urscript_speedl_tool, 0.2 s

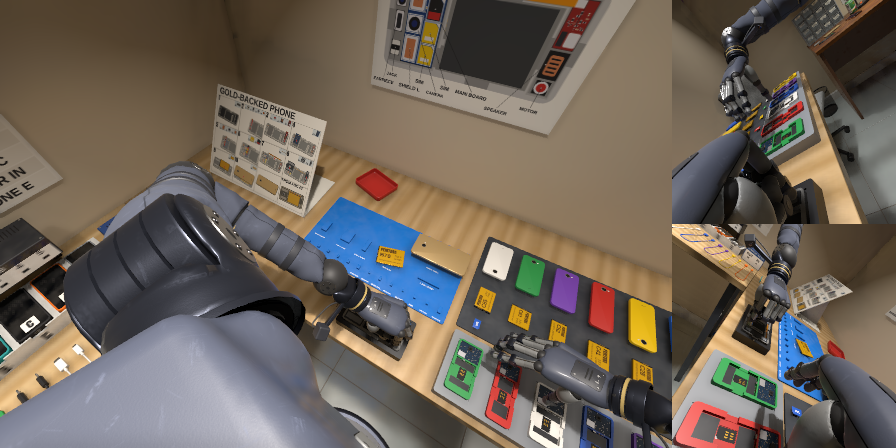R 361 626 129, -19 97 18, -70 -26 67, 96, tips 15 -12 123, 21 106 124, 4 106 125, -13 107 122, -28 104 102. L 133 674 209, 31 94 -14, -86 34 37, 0, tips 21 -44 81, 17 -47 124, 6 -44 75, -10 -40 66, -22 -38 59. Base. Head 51 51. Camera 715, 0 78 63, 100 0 0

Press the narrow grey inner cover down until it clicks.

speedl(in_tool([0.000, 0.000, 0.000, 0.00, 0.00, 0.00]), a=5) # right
rq_move(0) # right
set_thumb([0.000, 0.000, 0.000]) # right
set_index([0.000, 0.000, 0.000]) # right
set_middle([0.000, 0.000, 0.000]) # right
set_ring([0.000, 0.000, 0.000]) # right
set_little([0.000, 0.000, 0.000]) # right
speedl(in_tool([-0.006, 0.019, 0.018, 0.14, -0.05, -0.04]), a=5) # left
rq_move(255) # left
set_thumb([0.000, 0.000, 0.000]) # left
set_index([0.000, 0.000, 0.000]) # left
set_middle([0.000, 0.000, 0.000]) # left
set_ring([0.000, 0.000, 0.000]) # left
set_little([0.000, 0.000, 0.000]) # left
set_base([0.000, 0.000, 0.00])
set_head([0.00, 0.00])
